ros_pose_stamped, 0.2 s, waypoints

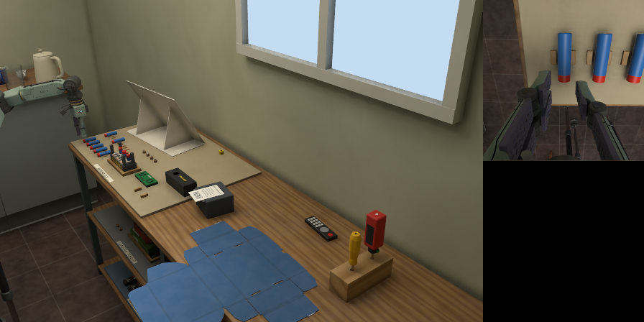R 709 8 69, 0 0 -100, -28 -96 0, 29. Base. Camera -481 -1953 980, 69 56 -45, 62 -79 -3
pose: {position: {x: 0.7089, y: 0.0081, z: 0.0685}, orientation: {x: 0.990, y: -0.144, z: 0.000, w: 0.002}}
gripper: {position: 0.0289}
base: {forward: 0.0000, left: 0.0000, turn_left: 0.000}

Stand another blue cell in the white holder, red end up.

pose: {position: {x: 0.7106, y: 0.0067, z: 0.0485}, orientation: {x: 0.989, y: -0.148, z: 0.004, w: 0.000}}
base: {forward: 0.0000, left: -0.0002, turn_left: 0.000}
